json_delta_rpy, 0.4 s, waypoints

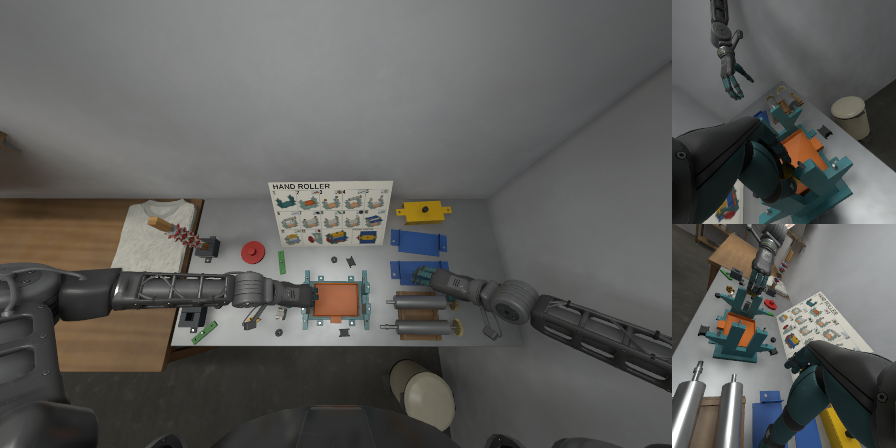R 281 -295 1003, 1 0 -100, 53 85 0, 96, tips 15 -12 123, 21 106 124, 4 106 125, -13 107 122. L 247 102 959, 1 -4 -100, 3 100 -4, 19, tips 15 -27 124, 21 -63 126, 4 -60 125, -13 -63 122. Base. Head 0 69. Camera 216 0 1722, 36 0 -93, 0 -100 0

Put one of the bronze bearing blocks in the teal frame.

{"right": {"position": {"x": -0.1, "y": -0.1, "z": 0.0}, "thumb": {"thumb_x": -0.1, "thumb_y": 0.1, "thumb_z": 0.0}, "index": {"index_x": 0.0, "index_y": -0.1, "index_z": 0.0}, "ring": {"ring_x": 0.0, "ring_y": -0.1, "ring_z": 0.0}}, "left": {"position": {"x": -0.3, "y": 0.3, "z": -52.3}, "grip": 0.04, "thumb": {"thumb_x": 0.8, "thumb_y": -13.8, "thumb_z": -3.8}, "index": {"index_x": -0.2, "index_y": 9.8, "index_z": -3.2}, "middle": {"middle_x": 0.1, "middle_y": 1.0, "middle_z": -0.3}, "ring": {"ring_x": 0.3, "ring_y": 2.5, "ring_z": -0.8}}}
